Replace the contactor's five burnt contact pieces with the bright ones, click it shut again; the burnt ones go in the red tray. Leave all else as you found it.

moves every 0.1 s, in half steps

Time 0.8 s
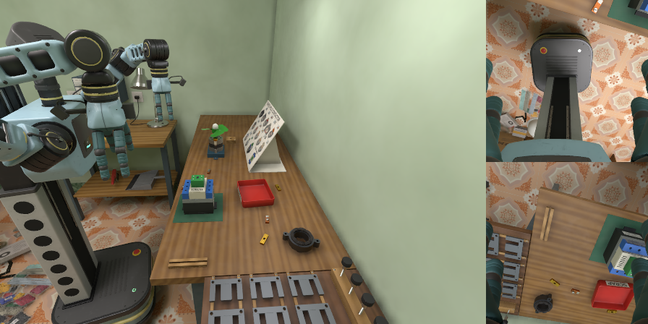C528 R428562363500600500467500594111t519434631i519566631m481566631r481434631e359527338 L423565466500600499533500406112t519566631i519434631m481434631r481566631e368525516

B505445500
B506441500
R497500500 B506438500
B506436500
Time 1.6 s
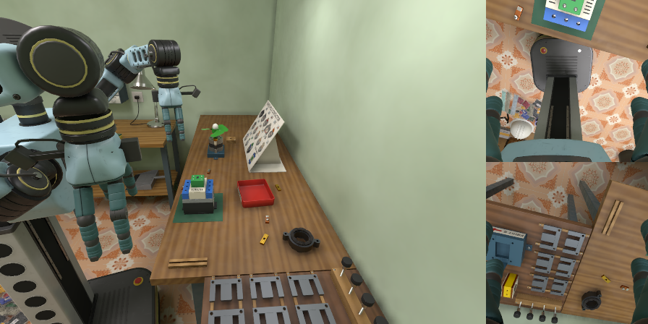C528 R450562315500600500466499594111t519434631i519566631m481566631r481434631e379527293 L445565417499600500533500406112t519566631i519434631m481434631r481566631e389525471

B505448500
B505454500
B504461500
B503468500
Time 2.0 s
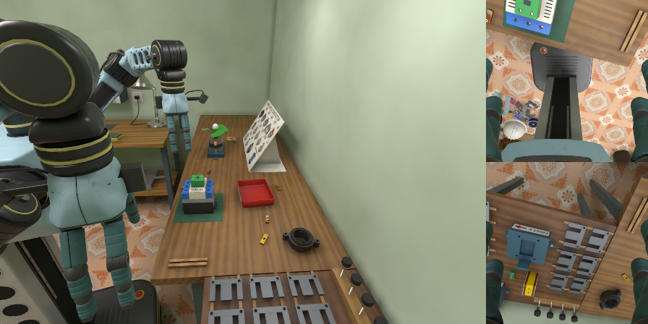C528 R458562298500600500466499594111t519434631i519566631m481566631r481434631e388527275 L453565401499600500533500406112t519566631i519434631m481434631r481566631e397525454

B502477500
B501486500
hold
hold
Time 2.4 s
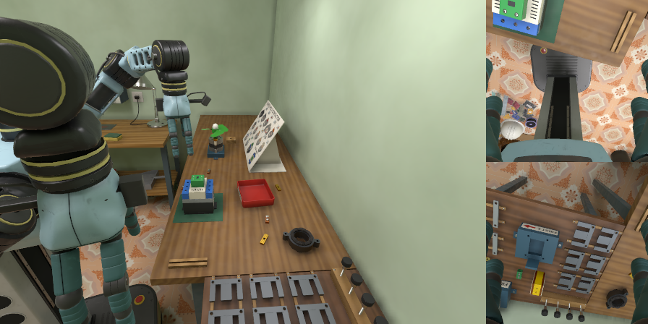C528 R460562294500600500466500594111t519434631i519566631m481566631r481434631e390527269 L455565396500600500533500406112t519566631i519434631m481434631r481566631e399525448

hold
L497500500
hold
hold
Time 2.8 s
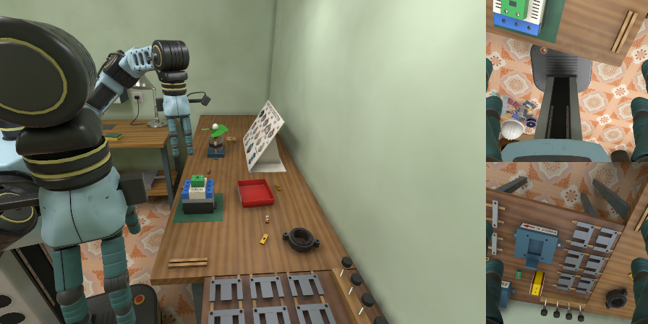C528 R460562294500600500467500594111t519434631i519566631m481566631r481434631e390527269 L455565397500600500533500406112t519566631i519434631m481434631r481566631e399525448

hold
hold
R496504515504502501500 L497502510t500498500i500502500m500502500r500497500
R495514529512504501500 L499510517500504500500t500495501i500507502m500507502r500493502
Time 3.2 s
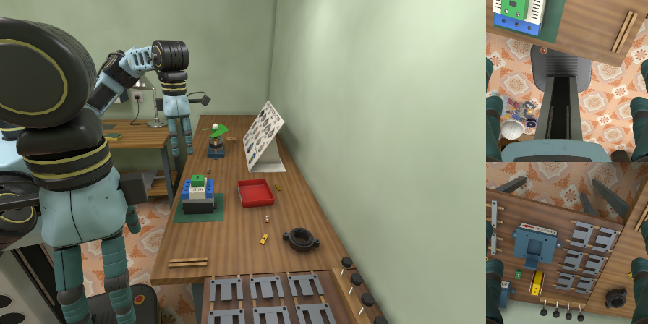C528 R460562295500600501467499594111t519434631i519566631m481566631r481434631e390527269 L455565397500600500533500406112t519565631i519435631m481435631r481565631e399525448

R496528555523506503500 L503538532500508500500t500481504i500529505m500529505r500472505
R494540581533508503500 L506568548500514500500t500494502i500510503m500510503r500491503
R492554610545512507500 L509604564500518500500t500480503i500531502m500531502r500469502
R491562631554516511500 L509626577500522500500t500500499i500500499m500500499r500499499
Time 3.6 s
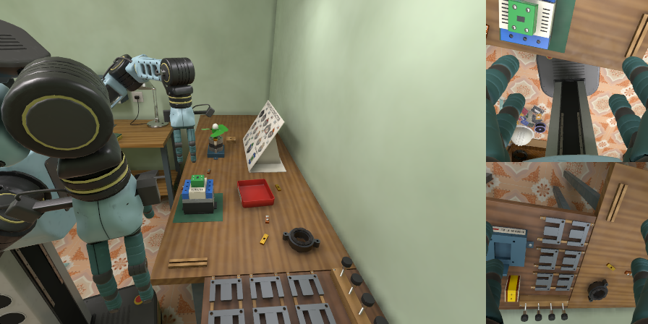C528 R459568306498599517471483594111t519434631i519566631m481566631r481434631e392529267 L456575403500600500527500404082t519552634i519454636m481454636r481547636e400528455

R488568644562520514500 L510642583500524500500t500488500i500518499m500518499r500481499e503552572
R489568650565522517500 L510644583500526500500t500514496i500478495m500478495r500522495e500554566
R488566652567524521500 L509634574500522497500
R487562653571526526500 L507618563500518497500
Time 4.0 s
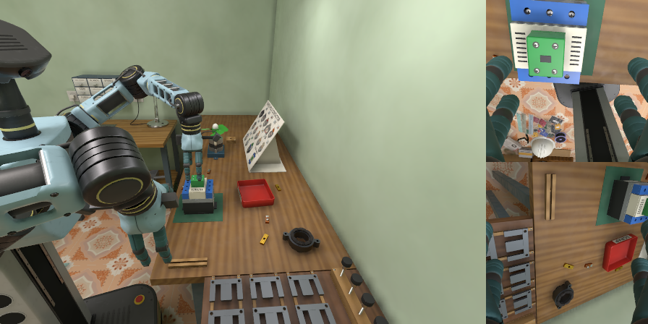C528 R458580332494586550485449585111t519434631i519566631m481566631r481434631e397536262 L458599417499600500513500401091t519556632i519449634m481449634r481551634e400537466

R488562654575530534500 L503590545501512498500
R491562654576534542500 L502562527
R497564649577536554500 L499534512t500501500
R502566640576538565500
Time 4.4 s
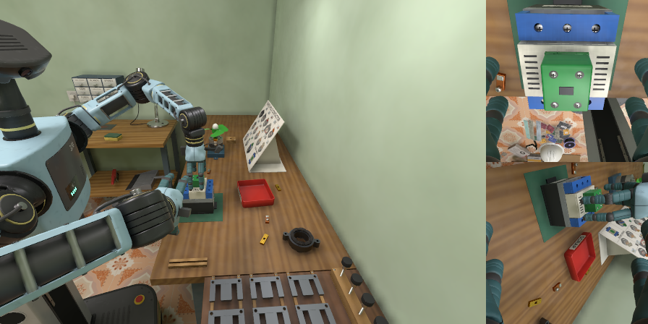C528 R457590358489556582513419557111t519434631i519566631m481566631r481434631e409550259 L459611423500600500508500400105t519561631i519439631m481439631r481561631e401543470

R509570627569538578500
R513576615560536586500e571712522
R518584602547532593500
R519594595534526601500
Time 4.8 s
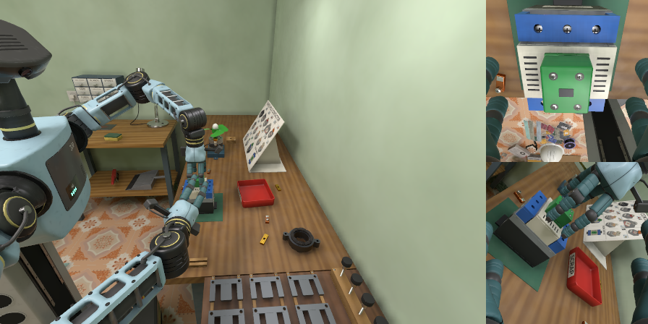C528 R460601378491516598561423519111t519434631i519566631m481566631r481434631e423582261 L459612423500600500508500400106t519561631i519439631m481439631r481561631e401543471

R515610589517520606500
R510622583503516608500
R503624572489510597500
R495614559481504581500e542534554
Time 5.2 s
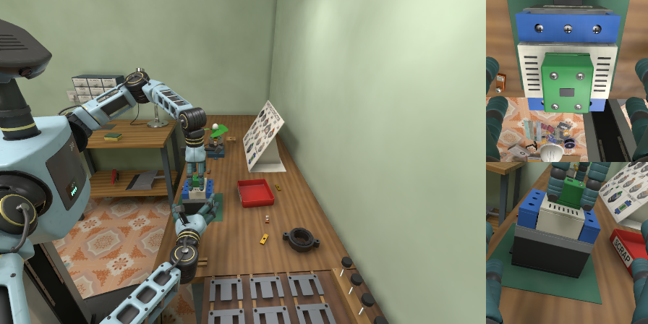C528 R462620392495505600595471507111t519434631i519566631m481566631r481434631e428603272 L459612423500600500508500400106t519561631i519439631m481439631r481561631e401543471

R493588542479500557500e543506540
R492562527482500537500e538490526
R495534514487500520500
hold
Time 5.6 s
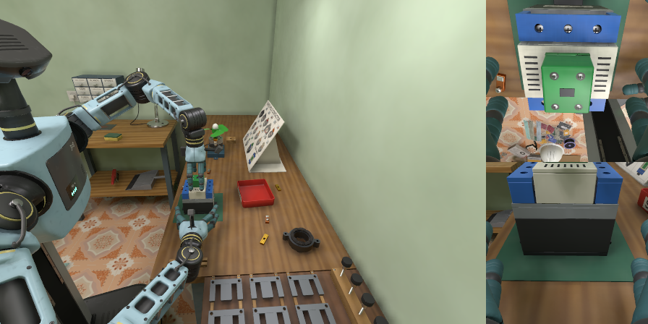C528 R461633398492513599600500508111t519434631i519566631m481566631r481434631e434604277 L459612423500600500508500400106t519561631i519439631m481439631r481561631e401543471

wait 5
R497498500 L496498502
hold
R496498502
hold
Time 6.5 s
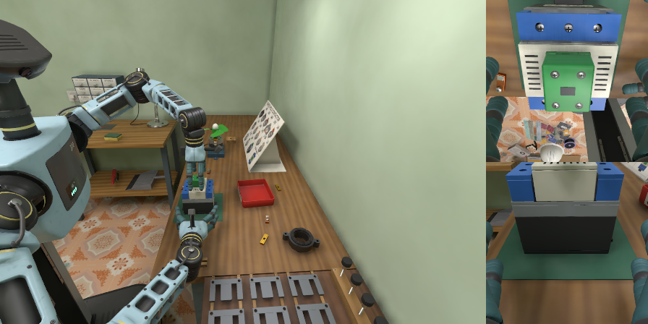C528 R461633398492514599600500508111t519434631i519566631m481566631r481434631e434603277 L459612423500600500508500400106t519561631i519439631m481439631r481561631e401543471

hold
R497498500
hold
R498500503 L497504500
R496500512 L497512500498502499500
R493504525501502498500e514504518 L496524499
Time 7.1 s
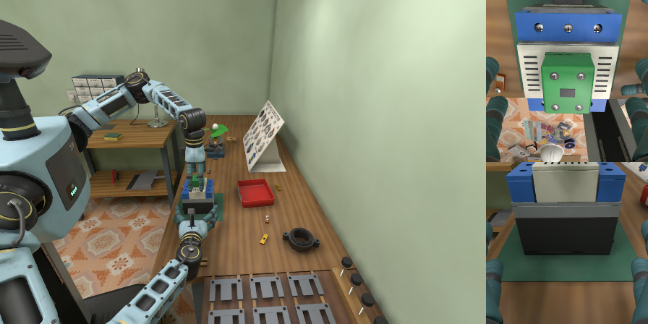C528 R461633399492514599600500508111t519434631i519566631m481566631r481434631e435603278 L459613423500600500508500400106t519561631i519439631m481439631r481561631e401543471

R493504540e521508529 L496534499497502500500
R494506548e526508535 L497536500
R491506548e527506538 L497534500
R493506542e525502534 L497526500
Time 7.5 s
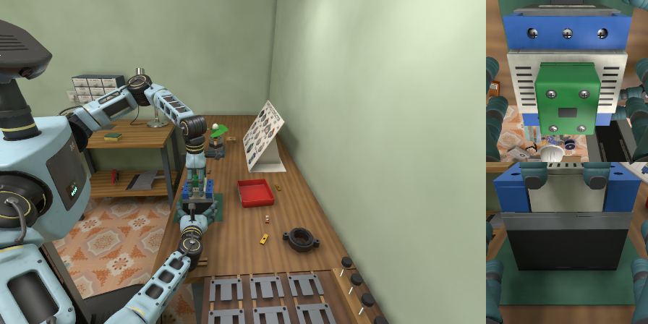C528 R460634407493513599600500508111t519434631i519566631m481566631r481434631e438604283 L459619423500600499507499400106t519561631i519439631m481439631r481561631e402545471

R493504535e520502530 L497516500
R495502529e516502525 L497510500
R496502522e513502520
R498502513e510498513
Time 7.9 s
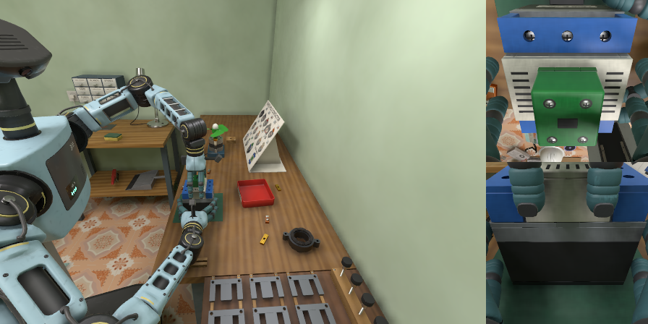C528 R460635411493514599600499508111t519434631i519566631m481566631r481434631e441605287 L459621423500600499507499400106t519561631i519439631m481439631r481561631e402546471

hold
R498498503
hold
hold
Rt500512500i500488500m500488500r500512500 Lt500488500i500512500m500512500r500488500
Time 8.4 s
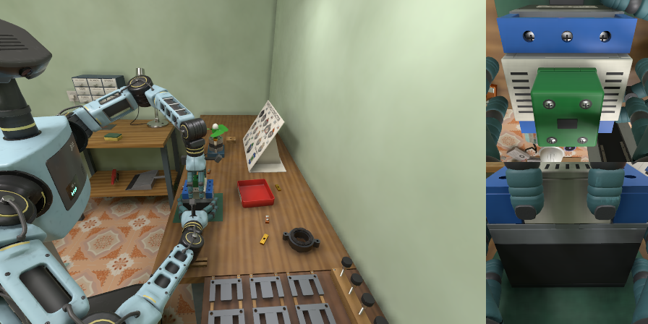C528 R460635412493514599600499507111t519434631i519566631m481566631r481434631e442604288 L459621423500600499507499400106t519561631i519439631m481439631r481561631e402546471

hold
Rt500506500i500499500m500494500r500509500 Lt500489500i500512500m500512500r500488500
Rt500513504i500475506m500476506r500522505 Lt500497500
Rt500531504i500448502m500449502r500548502 Lt500485501i500522501m500522501r500477501
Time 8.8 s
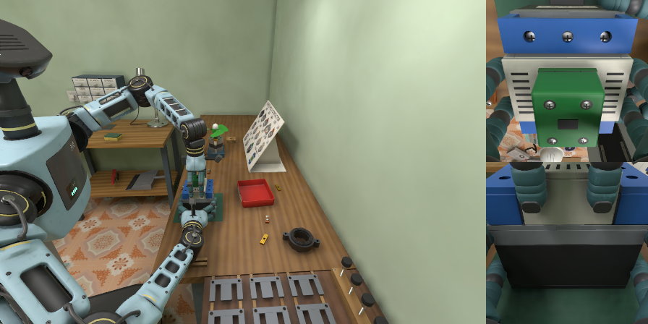C528 R459635412493514599600499507108t519440631i519564630m481562630r481440631e442604288 L459621423500600499507499400087t519551631i519449631m481449631r481552631e402546471

Rt500545501i500428492m500429492r500567492 Lt500468497i500547493m500546493r500453493
Rr500568491 Lt500456492i500563481m500563481r500437481
Rt500545500
R497502500i500431491 Li500563480
R497506500 Lm500563480
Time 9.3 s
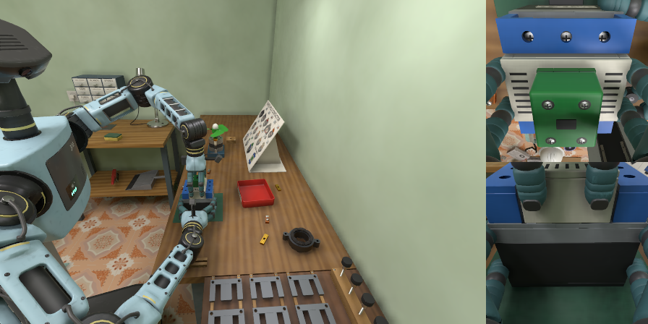C528 R460635412493514599600499507104t519440631i519561632m481560632r481441632e442604288 L459621423500600499507499400082t519549631i519450631m481450631r481549631e402546471

R497512500
R497516500e502504507
R499518502e502504507 L497496500
Re502504507 L499494502
